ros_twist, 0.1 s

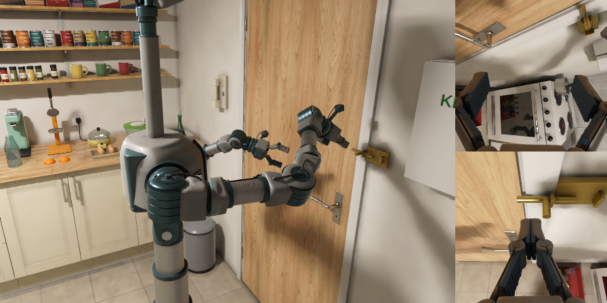R 665 155 1341, 77 30 -56, 37 -93 1, 0. L 487 303 1236, 89 -34 -32, 8 -57 82, 96. Base. Camera 70 -991 1735, 12 94 -33, 99 -13 0

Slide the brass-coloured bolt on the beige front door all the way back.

right_twist: {linear: {x: 0.010, y: 0.000, z: 0.001}, angular: {x: 0.07, y: -0.05, z: 0.00}}
right_gripper: {position: 0.000}
left_twist: {linear: {x: 0.003, y: -0.002, z: -0.006}, angular: {x: 0.00, y: 0.00, z: 0.00}}
left_gripper: {position: 0.096}
cmd_vel: {linear: {x: 0.000, y: 0.000}, angular: {z: 0.00}}
